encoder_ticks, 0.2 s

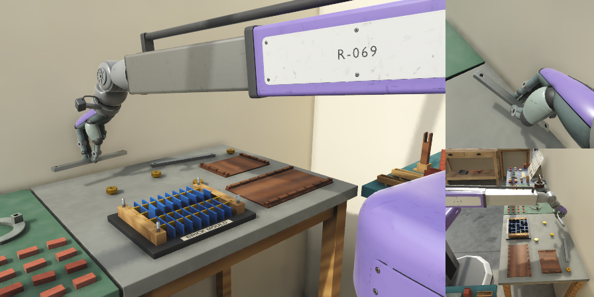R joints -15 84 297 5 -47 -7, 896 259 63, 0 0 -100, 94 35 0, 11, tips 16 34 121, 24 61 123, 6 60 123, -8 28 68, -16 30 59. Torso joints 697. Base. Camera -57 438 337, 83 -49 -27, -51 -86 -1
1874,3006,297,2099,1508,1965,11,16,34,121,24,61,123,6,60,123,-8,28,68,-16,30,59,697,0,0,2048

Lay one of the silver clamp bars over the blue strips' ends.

1874,3015,296,2099,1499,1965,0,17,51,115,22,53,121,6,50,119,-8,28,65,-16,30,57,697,0,0,2048
